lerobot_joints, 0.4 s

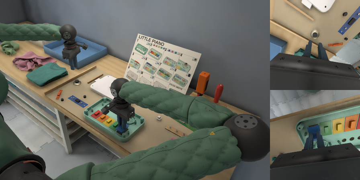R joints 108 38 -107 131 97 -77 86, 548 -60 56, 0 0 -100, -6 100 0, 13. L joints 124 72 -118 118 -80 89 -25, 644 432 128, 0 0 -100, -93 -38 0, 22. Torso joints 460. Camera 33 -596 802, 60 54 -59, 67 -74 1
{"right_j1.pos": 108.1, "right_j2.pos": 38.3, "right_j3.pos": -106.9, "right_j4.pos": 130.7, "right_j5.pos": 96.9, "right_j6.pos": -76.5, "right_j7.pos": 86.1, "right_grip.pos": 12, "left_j1.pos": 123.5, "left_j2.pos": 71.6, "left_j3.pos": -118.1, "left_j4.pos": 117.6, "left_j5.pos": -79.7, "left_j6.pos": 88.6, "left_j7.pos": -24.6, "left_grip.pos": 20, "t1.pos": 459.8}

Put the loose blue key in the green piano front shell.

{"right_j1.pos": 107.4, "right_j2.pos": 38.3, "right_j3.pos": -107.3, "right_j4.pos": 130.7, "right_j5.pos": 95.9, "right_j6.pos": -76.2, "right_j7.pos": 86.3, "right_grip.pos": 0, "left_j1.pos": 123.5, "left_j2.pos": 71.6, "left_j3.pos": -118.1, "left_j4.pos": 117.6, "left_j5.pos": -79.7, "left_j6.pos": 88.6, "left_j7.pos": -24.6, "left_grip.pos": 20, "t1.pos": 459.8}
